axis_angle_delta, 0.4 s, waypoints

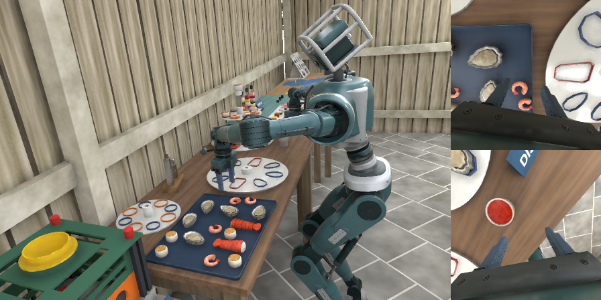R 276 -378 869, 1 2 -100, -70 -71 -2, 78. L 428 273 860, 0 -1 -100, -26 -96 1, 63. Base. Camera -68 1366 1446, 38 -86 -35, -92 -37 -10

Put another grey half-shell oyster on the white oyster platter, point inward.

right position: 0.0 0.0 0.0
left position: -5.4 10.5 -1.7; rotation: 0.08 0.04 -1.00 5.2
base: 0.0 0.0 0.0
